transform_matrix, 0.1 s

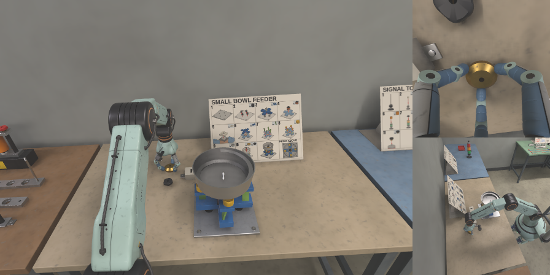R 583 -19 14, 1 0 -100, 70 71 1, 47, tips 0 -31 146, 28 16 146, -27 16 146. Base. Camera -281 -195 718, 84 0 -54, -3 -100 -5
matrix: -0.714 0.700 0.009 0.583 0.700 0.714 0.003 -0.019 -0.004 0.008 -1.000 0.014; gripper: 0.047; thumb: 0.000 -0.031 0.146; index: 0.028 0.016 0.146; middle: -0.027 0.016 0.146
base: 0.000 0.000 0.000

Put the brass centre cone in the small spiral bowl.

matrix: -0.714 0.700 0.010 0.583 0.700 0.714 0.004 -0.019 -0.005 0.010 -1.000 0.025; gripper: 0.032; thumb: 0.000 -0.022 0.144; index: 0.017 0.009 0.142; middle: -0.015 0.008 0.142
